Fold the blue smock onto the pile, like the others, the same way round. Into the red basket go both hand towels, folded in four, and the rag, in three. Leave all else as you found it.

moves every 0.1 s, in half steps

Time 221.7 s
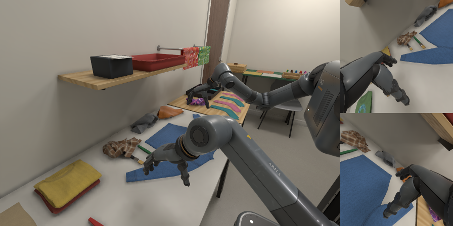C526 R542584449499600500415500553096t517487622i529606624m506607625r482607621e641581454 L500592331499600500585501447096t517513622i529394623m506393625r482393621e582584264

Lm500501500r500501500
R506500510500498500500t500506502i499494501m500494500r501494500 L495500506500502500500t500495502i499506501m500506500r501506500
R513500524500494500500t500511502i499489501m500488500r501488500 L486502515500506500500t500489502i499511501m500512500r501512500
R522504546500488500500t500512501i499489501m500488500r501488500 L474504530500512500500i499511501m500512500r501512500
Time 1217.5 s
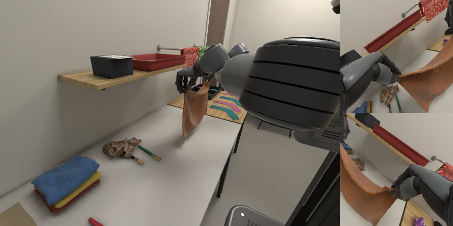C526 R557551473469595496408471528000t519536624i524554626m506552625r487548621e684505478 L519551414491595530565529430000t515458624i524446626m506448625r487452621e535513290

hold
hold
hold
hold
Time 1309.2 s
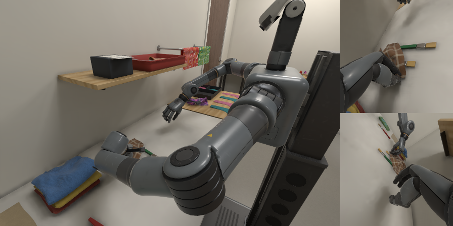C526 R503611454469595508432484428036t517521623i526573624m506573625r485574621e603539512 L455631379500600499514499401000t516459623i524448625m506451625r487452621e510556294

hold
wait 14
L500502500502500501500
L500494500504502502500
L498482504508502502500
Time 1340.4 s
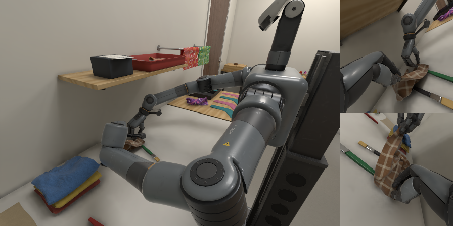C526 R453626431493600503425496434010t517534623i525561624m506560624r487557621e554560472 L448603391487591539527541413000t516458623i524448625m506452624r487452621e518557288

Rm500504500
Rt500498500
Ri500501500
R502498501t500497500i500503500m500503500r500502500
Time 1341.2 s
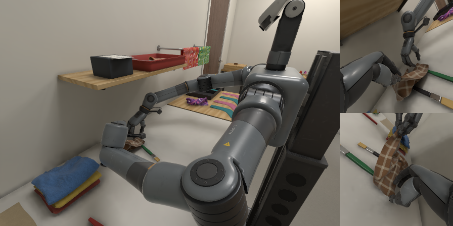C526 R453624432492600503425496434036t517521624i526573625m506573624r485573621e555559474 L448603390487591539527541413000t516458623i524448625m506452624r487452621e518556288

Rm500501500
hold
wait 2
R499502497t500501500i500498500m500499500r500499500
R496504494503500499500t500505500i499494500m500495500r500495500
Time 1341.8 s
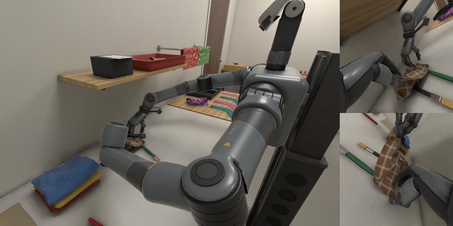C526 R453625432493600503425496434038t517520623i526574625m506574624r485574621e555559473 L448603391487591539527541413000t516458623i524448625m506452624r487452621e518556288

R495506493504498497500
R494506490504498497500t500505500i499494500m500495500r500495500
R495510493504498497500t500504500m500496500r500496500
R497512496t501500500m500500501
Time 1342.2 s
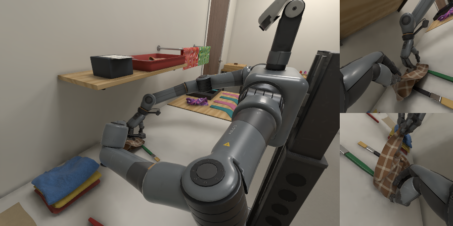C526 R452626430495600506426500433026t517525623i525567625m506568624r486568621e553559469 L448603390487591539527541413000t516458623i524448625m506452624r487452621e518556288

R499512497t501507498i500495498m500498499r500498500
R500508500t500501500i500500499m500498500
R500504500t500504499i500497499m500498499
Rt500509498i500495499m500497499
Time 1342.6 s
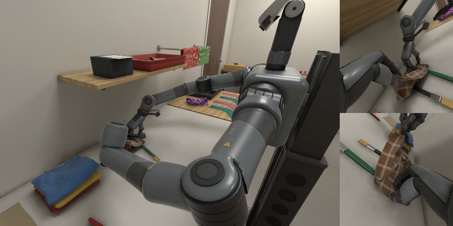C526 R452628430495600506426500432020t517528623i525564624m506566624r486566621e552560468 L448603390487591539527541413000t516458623i524448625m506452624r487452621e518556288

Rt501516496i499491498m500496499
Rt501512497i500494499m500496499
Rt499488503i501510502m500505501r500503500
R500494500502502501500t499480503i501516502m500510501r499506500
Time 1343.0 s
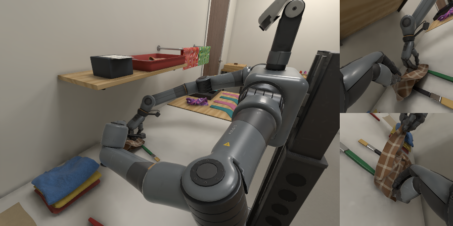C526 R452628430495600506426500432005t518539621i525559623m506563623r486567621e552560468 L448603390487591539527541413000t516458623i524448625m506452624r487452621e518556288

R499490497501504503500t499482503
R496490494
R496496496
R497498496
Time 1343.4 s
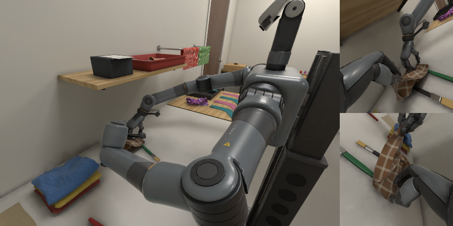C526 R451627429494600506425499434035t517522623i526573624m506573624r485572621e552559468 L448603390487591539527541413000t516458623i524448625m506452624r487452621e518557288

R499500497
R501504498
R500510500
R500514500
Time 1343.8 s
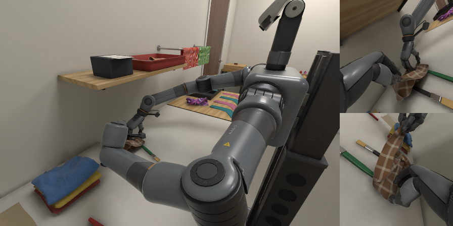C526 R451628429494600506425499434035t517521624i526573624m506573624r485572621e552560467 L448603390487591539527541413000t516458623i524448625m506452624r487452621e518556288

R500512500
R499508502
hold
hold
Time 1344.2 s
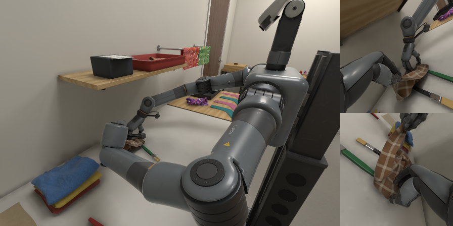C526 R451630429494600506425499434035t517521624i526573624m506573624r485572621e552561466 L448603390487591539527541413000t516458623i524448625m506452624r487452621e518556288

hold
R502504501
R502508501
R502510501
hold
R500512500
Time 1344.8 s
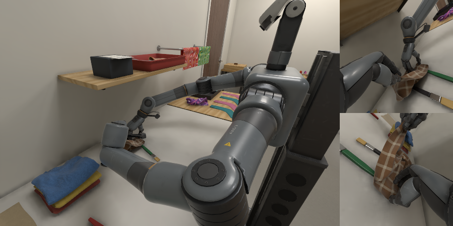C526 R451630429493600506425499434035t516521623i526573624m506573624r485572621e552561466 L448602390487591539527541413000t516458623i524448625m506452624r487452621e518556288

Ri500499501
Rt501500500
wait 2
Ri500501500
hold
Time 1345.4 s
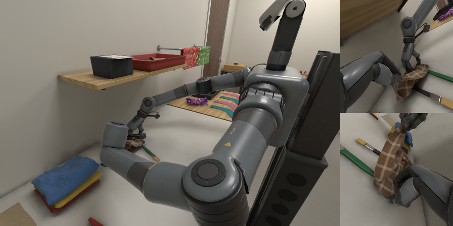C526 R451630429493600506425498434035t517521623i526571625m506573624r485572621e552562466 L448602390487591539527541413000t516458623i524448625m506452624r487452621e518557288

R501512503500500500500i500502500
hold
hold
R502510501
hold
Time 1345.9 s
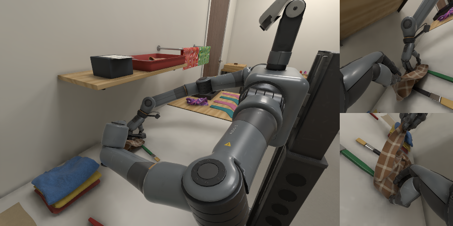C526 R451630429493600506425498434035t517521623i526572625m506573624r485572621e552562466 L448602390487591539527541413000t516458623i524448625m506452624r487452621e518557288

hold
Rt500500501
hold
Rt500502500i500498500m500498500r500497500
Rt500505500i500495500m500496500r500495500
Rm500496500
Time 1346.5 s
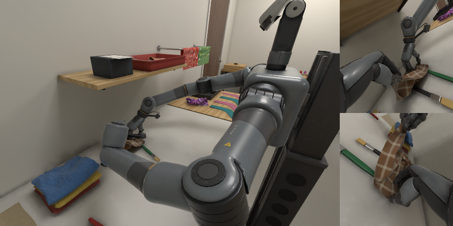C526 R451630429493600506425498434031t516523624i526571625m506570624r485569621e552561467 L448602390487591539527541413000t516458623i524448625m506452624r487452621e518556288

Rt501505500i500495500m500496500r500495500
R501512503t501505500i499495500m500496500r500495500
Rt501505500i499494500m500496500r500495500
Rt501505500i499494500m500496500r500495500
